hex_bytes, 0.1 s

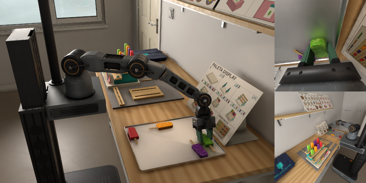R 317 752 987, 8 94 -33, 97 0 26, 40. Base. Camera 775, -1 45 89, 100 1 0

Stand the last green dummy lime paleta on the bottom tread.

800800800800800800B0E800800800
